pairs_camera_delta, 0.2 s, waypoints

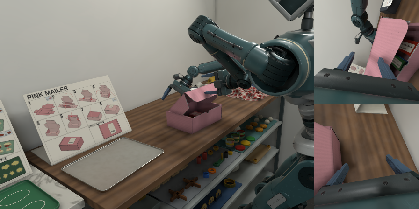R 76 -5 1527, -57 82 7, -67 -51 53, 110. L 233 -96 1332, -67 4 74, 22 96 15, 69. Base. Camera 1340, -4 -95 -32

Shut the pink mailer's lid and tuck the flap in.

R: position x=+0 y=+0 z=+0 grip=+1 | L: position x=-7 y=+10 z=+11 rotation rx=-1.8 ry=+0.7 rz=-1.6 grip=+1
